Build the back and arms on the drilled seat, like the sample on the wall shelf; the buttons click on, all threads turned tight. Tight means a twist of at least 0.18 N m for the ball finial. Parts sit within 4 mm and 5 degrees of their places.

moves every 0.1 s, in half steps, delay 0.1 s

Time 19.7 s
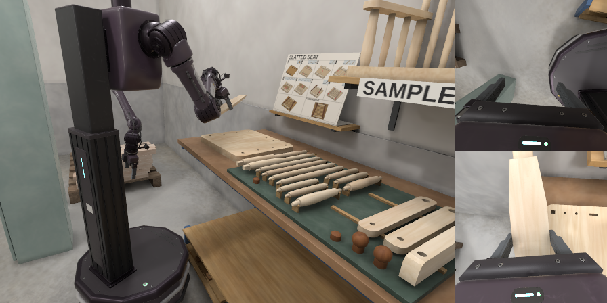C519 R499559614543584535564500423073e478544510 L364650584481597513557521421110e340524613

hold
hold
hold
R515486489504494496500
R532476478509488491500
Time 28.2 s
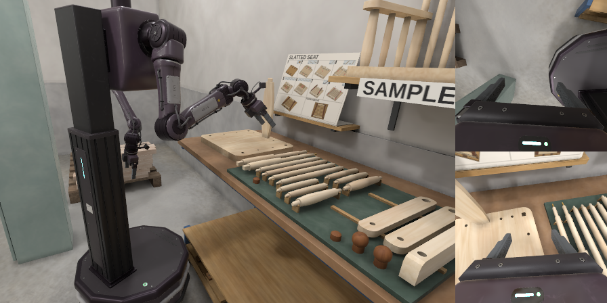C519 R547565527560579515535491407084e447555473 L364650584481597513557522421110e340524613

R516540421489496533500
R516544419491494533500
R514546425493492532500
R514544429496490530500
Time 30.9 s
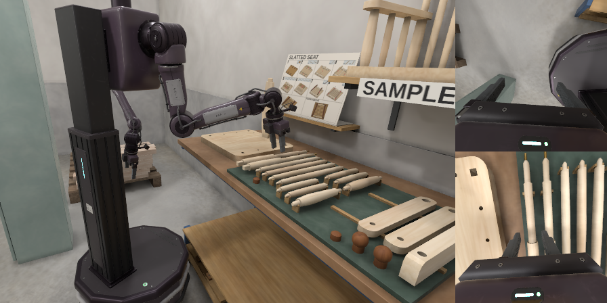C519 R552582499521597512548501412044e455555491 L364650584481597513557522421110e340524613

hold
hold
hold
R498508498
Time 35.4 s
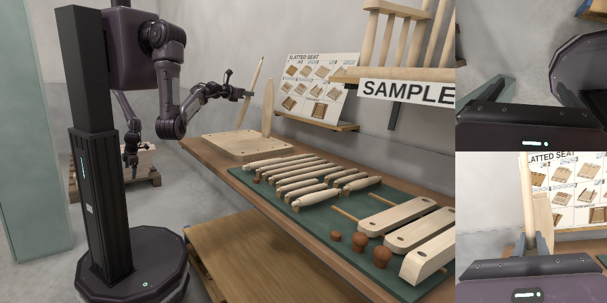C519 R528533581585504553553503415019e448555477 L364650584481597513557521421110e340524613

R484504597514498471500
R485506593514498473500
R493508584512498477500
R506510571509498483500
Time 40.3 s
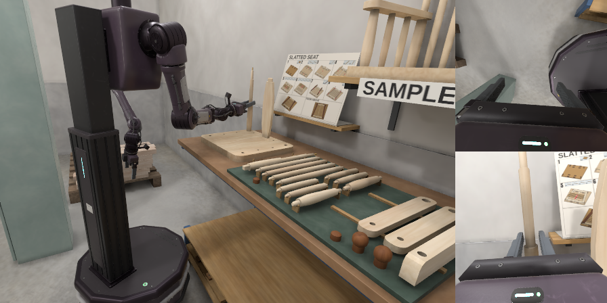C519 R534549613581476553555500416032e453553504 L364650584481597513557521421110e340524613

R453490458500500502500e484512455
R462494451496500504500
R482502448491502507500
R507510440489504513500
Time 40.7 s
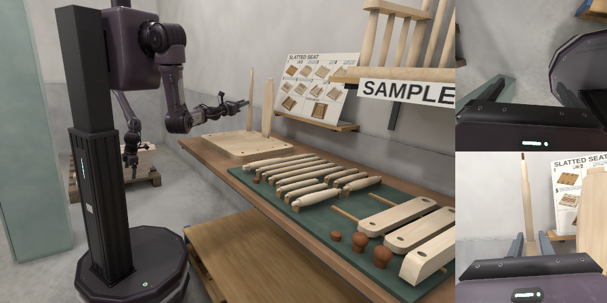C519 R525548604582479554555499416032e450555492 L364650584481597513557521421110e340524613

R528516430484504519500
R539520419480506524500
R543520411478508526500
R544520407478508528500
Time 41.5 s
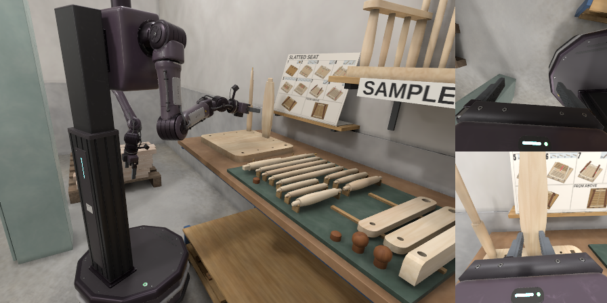C519 R539555568586527543546493412032e449554470 L364650584481597513557521421110e340524613

R529504408484516531500e509496489
R527502410485516531500
R525500410487518531500
R523502410487516533500
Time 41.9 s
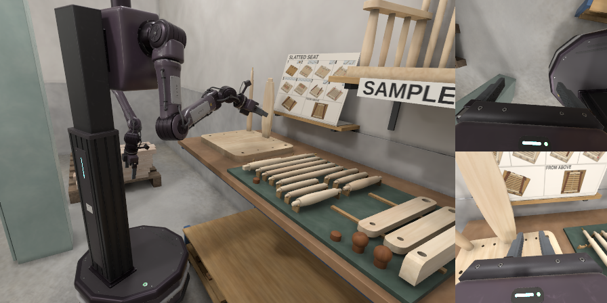C519 R545556548581551529537493407032e451553467 L364650584481597513557522421110e340524613

R521508407487514533500
R522516405489510535500
R522526401491506535500
R520534401491502535500
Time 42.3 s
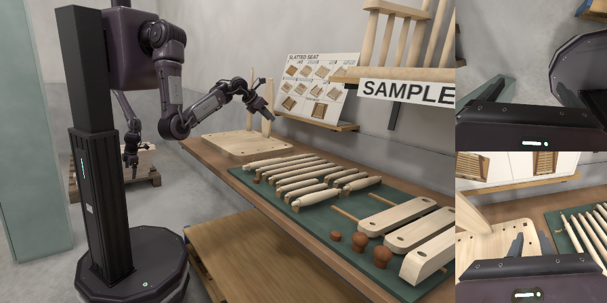C519 R550558528567572517531494405032e447555475 L364650584481597513557522421110e340524613

R520544401491498537500
R520550403491492535500
R516556403491488533500
R513556409491488531500
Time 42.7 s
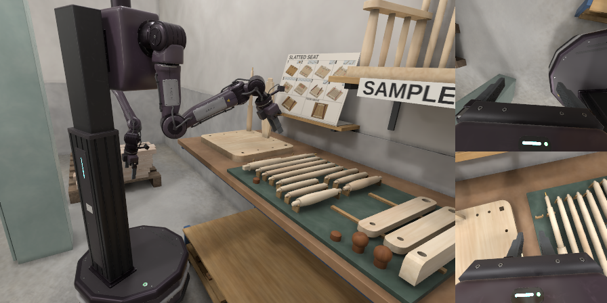C519 R554569507544588514536497407032e450555493 L364650584481597513557521421110e340524613

R513554417490486529500
R511546433492486523500
R508532450495490516500
R502518470495494510500
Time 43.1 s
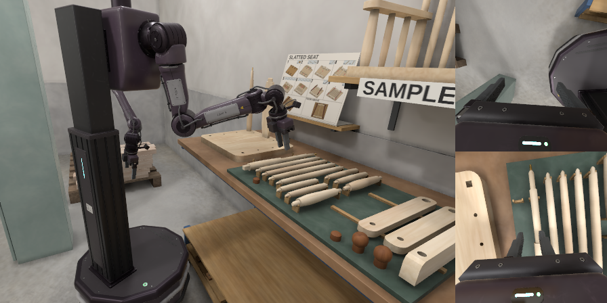C519 R557580491524596513546500411032e459554493 L364650584481597513557522421110e340524613

R499506488
hold
hold
hold
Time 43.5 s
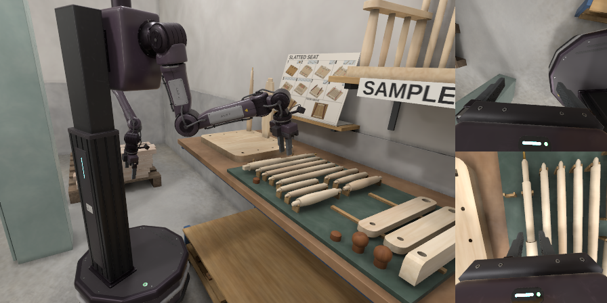C519 R557582489521597512548500412032e460554492 L364650584481597513557522421110e340524613

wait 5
R498500500
hold
hold
hold
R496514500
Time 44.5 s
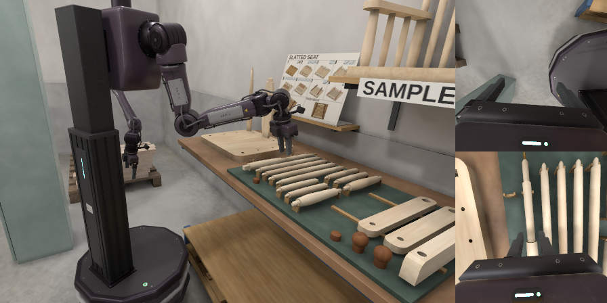C519 R557582489521597511548500412032e460554492 L364650584481597513557522421110e340524613

R494528502
R494534502
R496534500
R498532500
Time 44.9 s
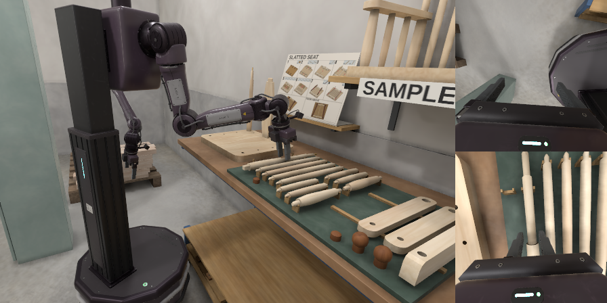C519 R556589489521597512548500412032e458554494 L364650584481597513557522421110e340524613

R498526500
R498514498
hold
hold
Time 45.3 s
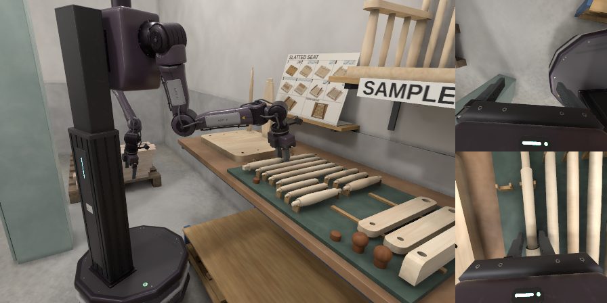C519 R556593489521597512548500412032e457554495 L364650584481597513557522421110e340524613

hold
R498498500500500500468
hold
hold
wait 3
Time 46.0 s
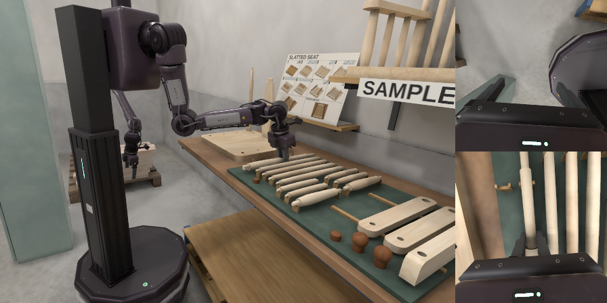C519 R556593489521597511548500412019e457554495 L364650584481597513557522421110e340524613

R498488502
R498468502
R498446504502502498500
R496432506502504494500
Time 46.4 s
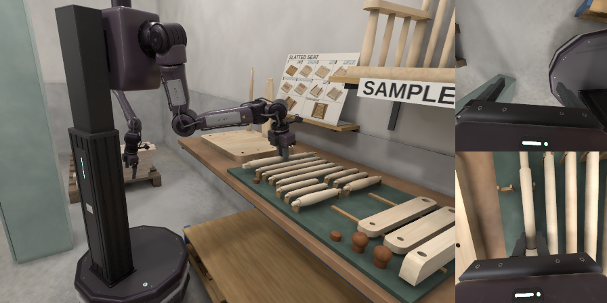C519 R556588489521597512547500412019e458554494 L364650584481597513557522421110e340524613

R491430513503508490500
R486436523503512486500e481504482
R481438533506516480500e467506481
R479436538506518474500
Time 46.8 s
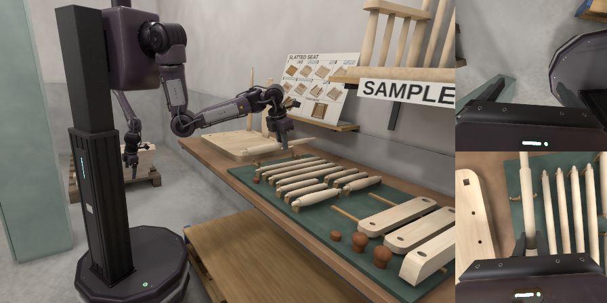C519 R554574493531594512541498409019e453555490 L364650584481597513557522421110e340524613

R481434543506518470500
R484434547505518468500
R490440549507514466500
R498448552507510466500
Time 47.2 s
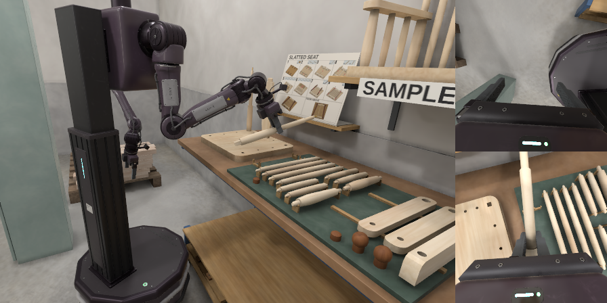C519 R551560504553584509526494404019e445556479 L364650584481597513557521421110e340524613

R504456554509506465500
R510462555509502465500
R514466555509500465500
R516470553509498465500
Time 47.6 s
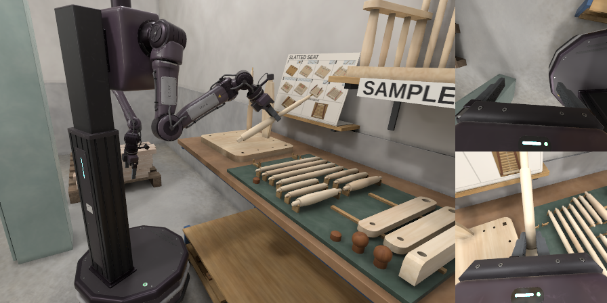C519 R552551516574566511521494402019e447553466 L364650584481597513557522421110e340524613

R516474549509494465500
R516476545509492465500
R515476541511490465500
R513476535511488467500
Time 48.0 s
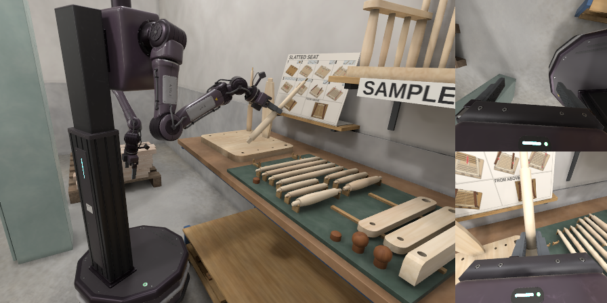C519 R557545527588543518523494403019e443553466 L364650584481597513557522421110e340524613

R514480531513486469500
R514482527513484469500
R512482523513482469500
R511482519515482469500
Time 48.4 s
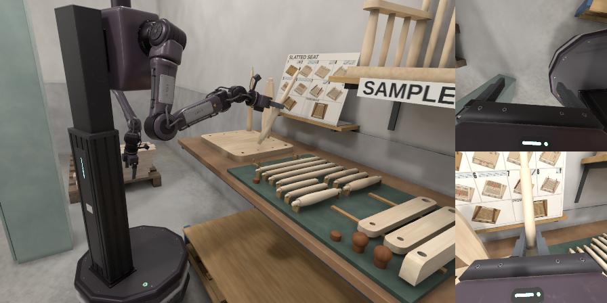C519 R560541534593519531532496405019e441551461 L364650584481597513557521421110e340524613

R509484517516482471500
R509484517516480473500
R509486517516480473500
R509486515516484475500
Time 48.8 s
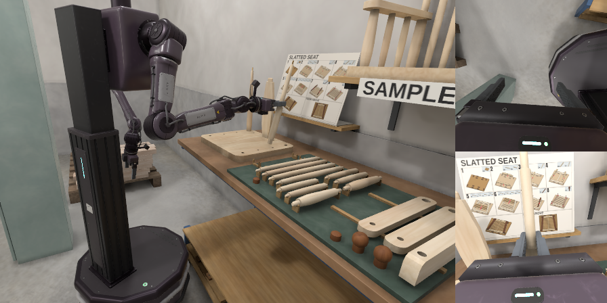C519 R562538538589494545545499411019e444550457 L364650584481597513557522421110e340524613

R511488513514488479500
R517494515509490485500
R526502520507492491500
R536508525
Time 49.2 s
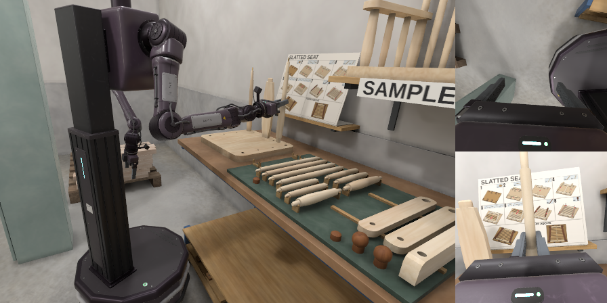C519 R566537542583478552553500415019e450551459 L364650584481597513557522421110e340524613

R538510525502500498500
R532510523
R521506516
R508500505
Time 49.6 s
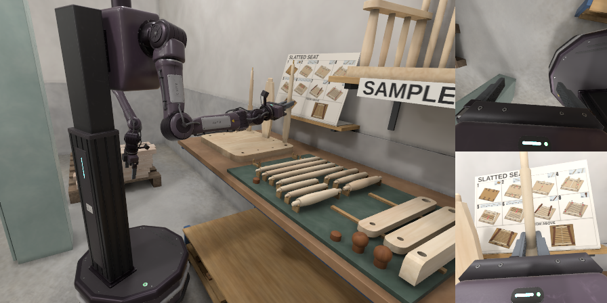C519 R574540547582476552554501416019e456552465 L364650584481597513557522421110e340524613

R500498498
hold
hold
hold
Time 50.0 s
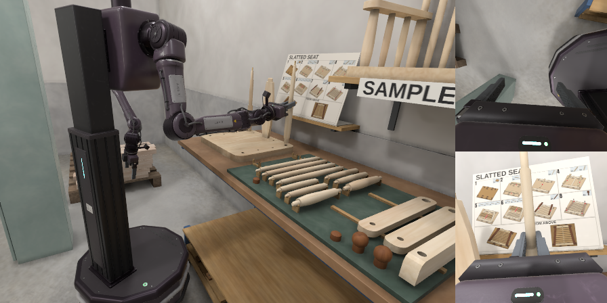C519 R575540548582476552554500416019e456552465 L364650584481597513557522421110e340524613

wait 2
R498500498
R498504500
R498508500500498498500
R498510500
R498510498498500500500
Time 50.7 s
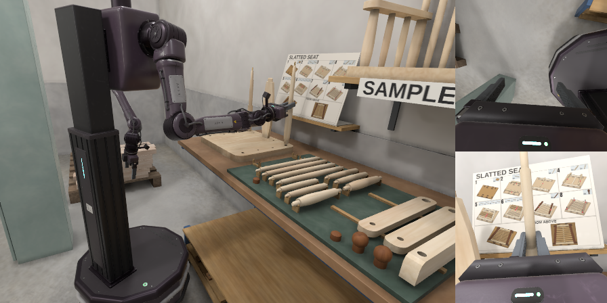C519 R574541548581476553554500416019e457552466 L364650584481597513557522421110e340524613

R498510498
R498508498500500500500
R498510500
R498510500
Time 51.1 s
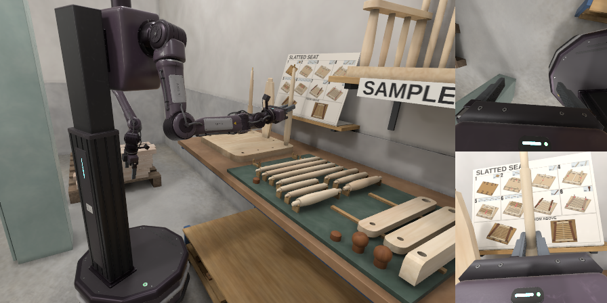C519 R574544548582476553554500416019e456552466 L364650584481597513557522421110e340524613

R498510498
R498508498
R498508500
R498508500
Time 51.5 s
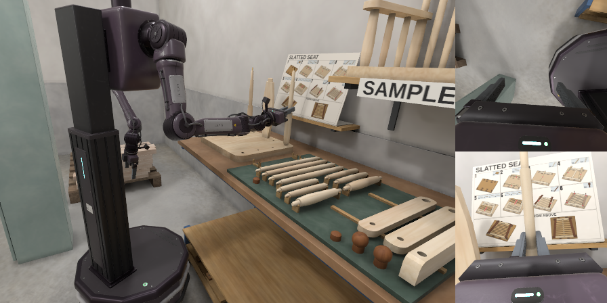C519 R574546548582476553554499416019e456552466 L364650584481597513557522421110e340524613

R498510500
R498510498
R498506498
hold
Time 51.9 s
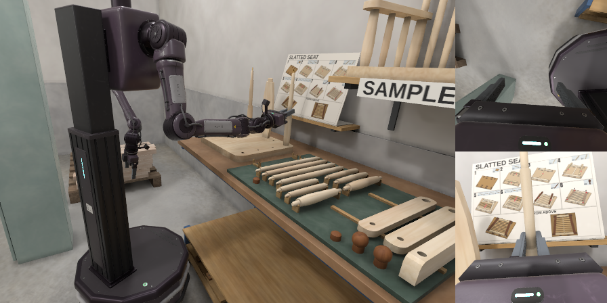C519 R574548548581476553554499416019e456552467 L364650584481597513557522421110e340524613

R498504500
hold
hold
R500498498
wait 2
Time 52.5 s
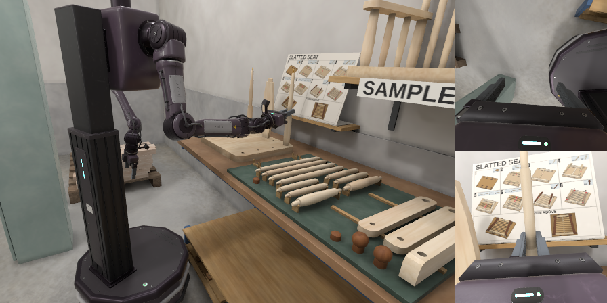C519 R574548548582476553554499416019e456552467 L364650584481597513557522421110e340524613

hold
R498498498500500498513
hold
hold
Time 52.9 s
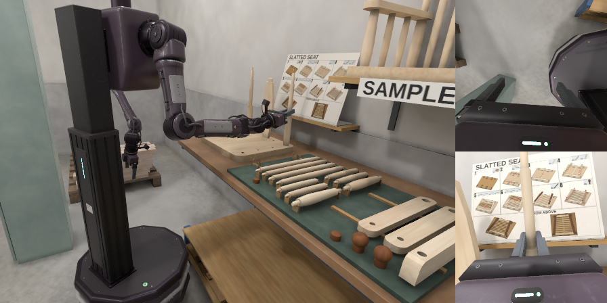C519 R574548548581476553554499416023e456552467 L364650584481597513557522421110e340524613

hold
hold
R487500493
R469500482
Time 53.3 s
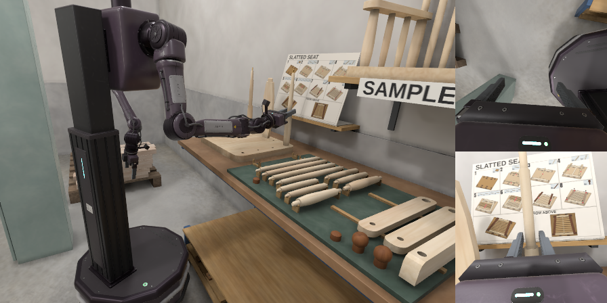C519 R574549547581476553554499416032e455552466 L364650584481597513557522421110e340524613

R454496468500500502500
R447494460
R457498458498500506500
R473506462493500509500
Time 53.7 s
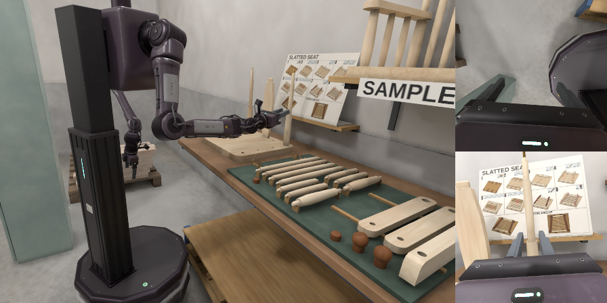C519 R564548539582478553554500416032e446550458 L364650584481597513557522421110e340524613

R491512463489498515500
R503520458486498521500
R510524453484500525500
R512526449482500527500
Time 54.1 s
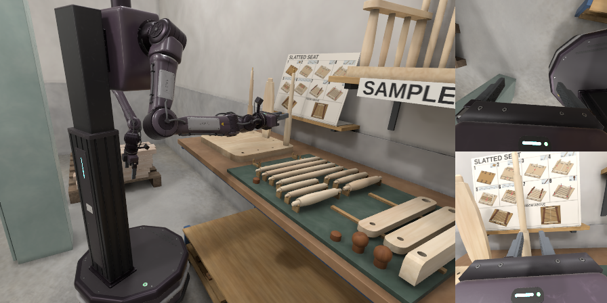C519 R564552531584496555555500416032e444546449 L364650584481597513557522421110e340524613

R510528449480498528500
R508526448480498530500
R506524448482500531500
R504522450482502531500
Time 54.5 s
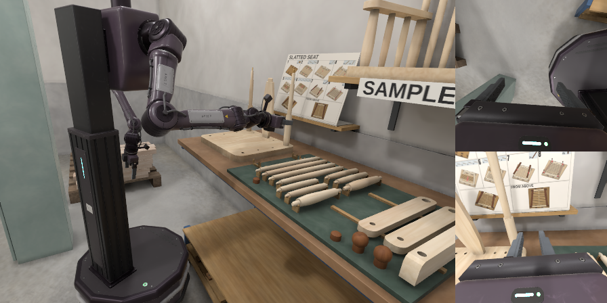C519 R566559519581523554556500417032e447539439 L364650584481597513557522421110e340524613

R502520450480502530500
R500518450480502530500
R498520452480502530500
R496520454482502531500
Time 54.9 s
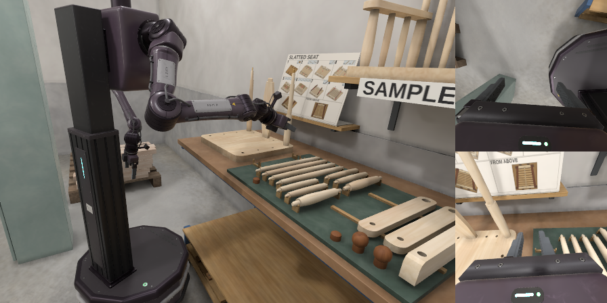C519 R566563509573549547554500416032e452532432 L364650584481597513557522421110e340524613

R496520454482502531500
R496522454480502530500e552466482
R496524456480502530500e557466488
R496526456482502531500e559468495
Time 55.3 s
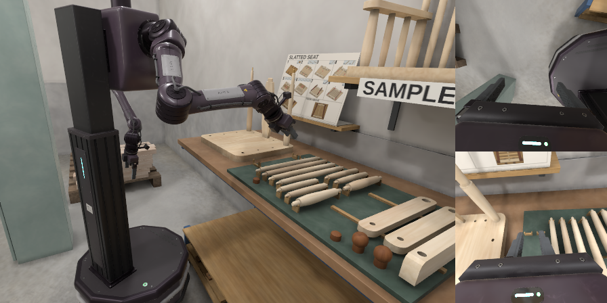C519 R565568498560571537553500415032e462525428 L364650584481597513557522421110e340524613

R495526457482504531500
R493526459482504531500
R493528459482502531500
R491530459481502533500
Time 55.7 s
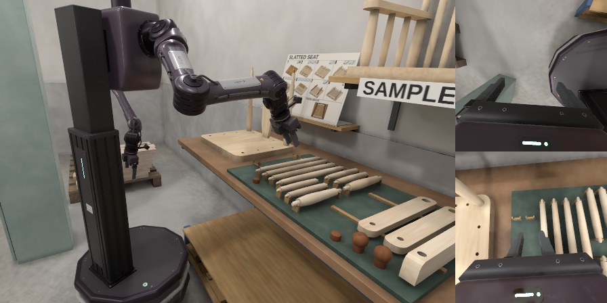C519 R565575489542587525551501414032e475519428 L364650584481597513557522421110e340524613

R491528463482504531500
R493522467484504527500e559456513
R494518471486502521500e551452510
R494514479491502515500e539458509
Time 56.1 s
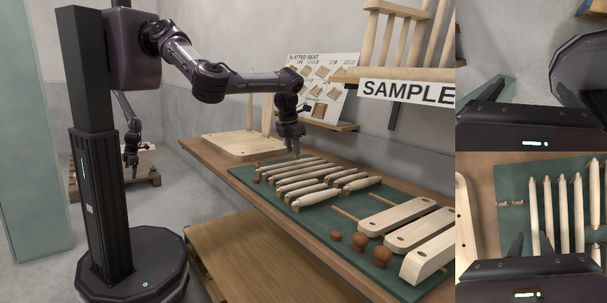C519 R564581482524596514548500412032e487510431 L364650584481597513557522421110e340524613

R495508488493502509500
hold
hold
hold
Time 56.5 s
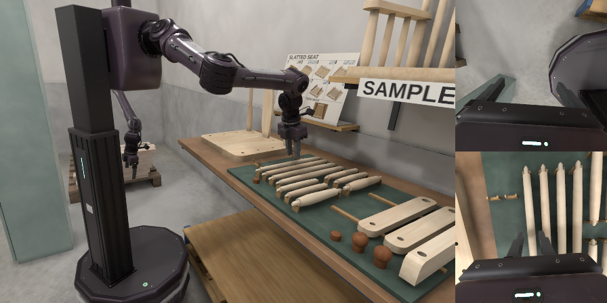C519 R563582481520597510548500412032e490506431 L364650584481597513557522421110e340524613

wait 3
R496512500
R496526500
R496534498
R498534498
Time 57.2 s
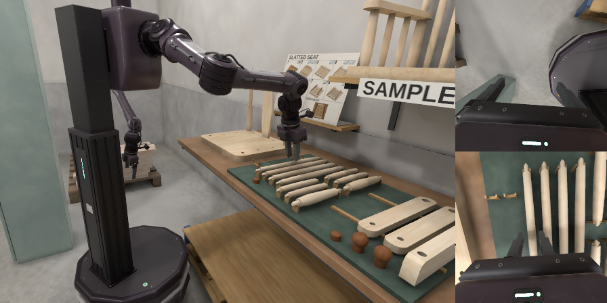C519 R563586481520597511548500412032e489507432 L364650584481597513557522421110e340524613

R496530500
R496522500
R496512500
hold
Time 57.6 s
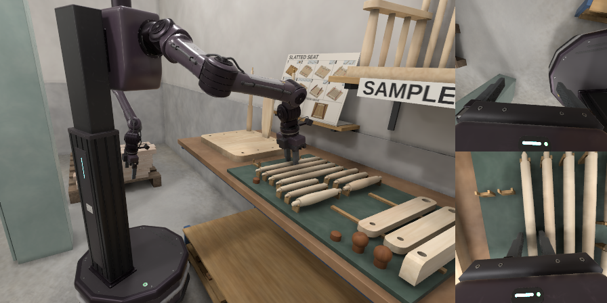C519 R563592480520598510548500412032e489509432 L364650584481597513557522421110e340524613

hold
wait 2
R498498500502500500468
hold
hold
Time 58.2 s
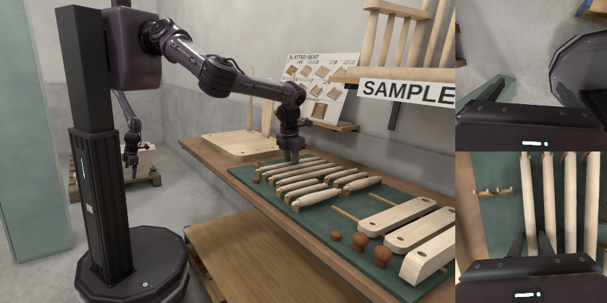C519 R563593480519597511548501412032e489509432 L364650584481597513557522421110e340524613

hold
hold
hold
R498494500
R498476500
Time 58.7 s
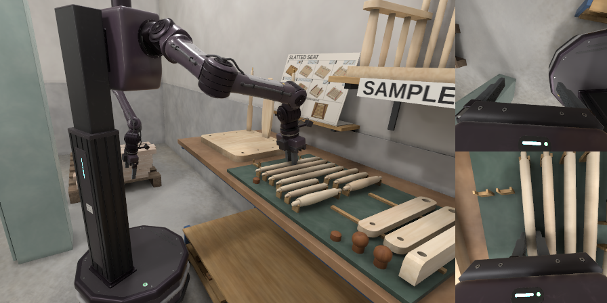C519 R563593480520597511547501412018e489509432 L364650584481597513557522421110e340524613

R496456502
R491442507500500496500
R485438513502500494500
R474446528505500490500
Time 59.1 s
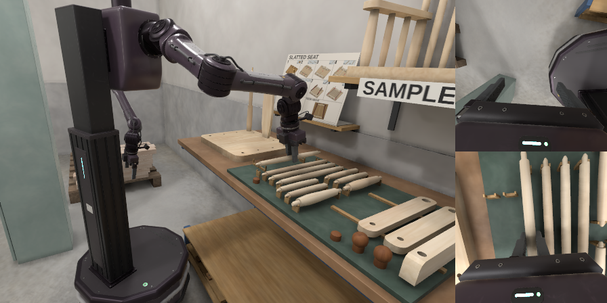C519 R562583482521597512548500412018e487508430 L364650584481597513557522421110e340524613

R462454543509500487500
R449454556512500481500e451524480
R443452566514500475500
R440452573516498473500
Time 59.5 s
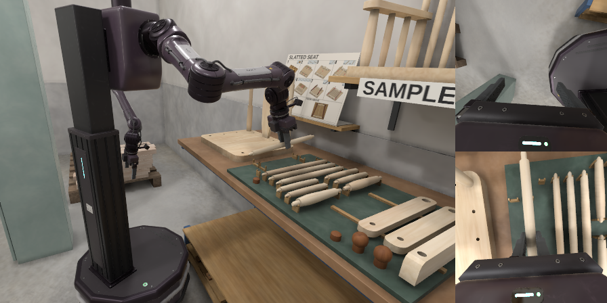C519 R554573492533593518548500412018e477514427 L364650584481597513557522421110e340524613

R444452578518496473500
R452452578518494471500
R458454579518492469500e446526496
R464458579520488470500e444522498
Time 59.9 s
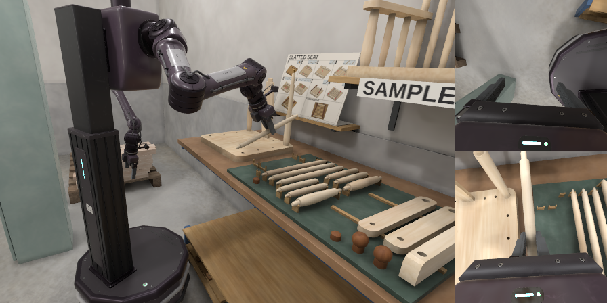C519 R543562509551580531550501414018e465521426 L364650584481597513557522421110e340524613

R472460576520488472500
R478460572522486472500
R482462571522486472500
R486466569522486472500
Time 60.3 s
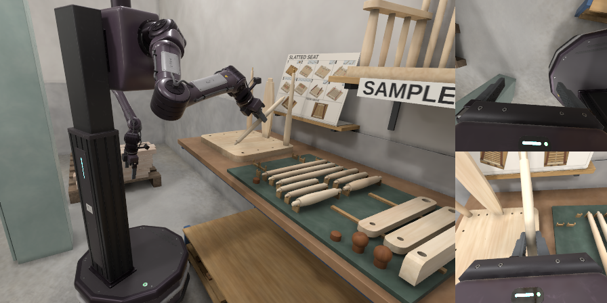C519 R537554526563562547559502419018e454526427 L364650584481597513557522421110e340524613

R490466571522484474500
R492468574524486474500
R490472577524488474500
R487474583524492472500
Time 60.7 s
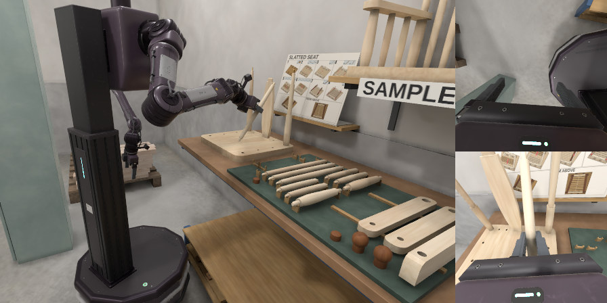C519 R535547542567540562567503426018e451532432 L364650584481597513557522421110e340524613

R489474589526494472500
R490478596526496474500
R490484600524500474500
R490488602522504474500
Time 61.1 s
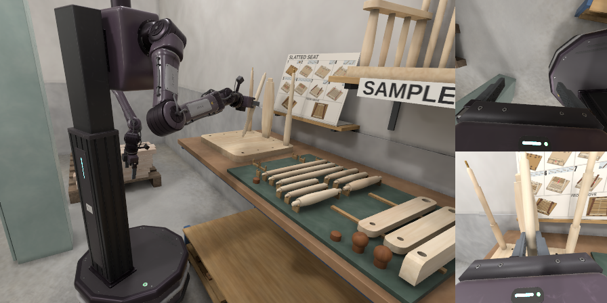C519 R533542563570513570570503429018e451545449 L364650584481597513557522421110e340524613

R490492602520506476500
R490496600520508478500
R493498594518508479500
R501500584513506483500
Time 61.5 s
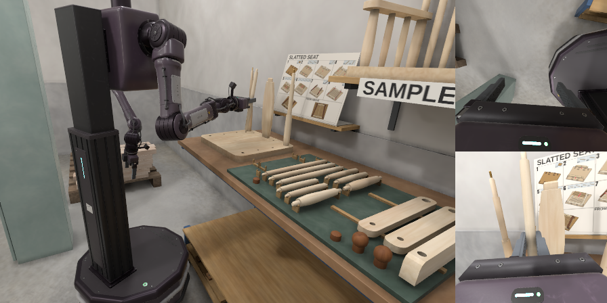C519 R532541585574489566567501425018e450554473 L364650584481597513557521421110e340524613

R512504571511504487500
R524510554507502493500
R533512539
R534510529500500500500
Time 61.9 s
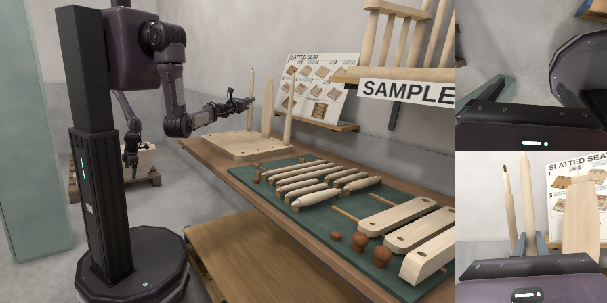C519 R535543601575478563564500424018e454555488 L364650585481597513557521421110e340524613

R526510520
R513506509500500500500
hold
R500496498
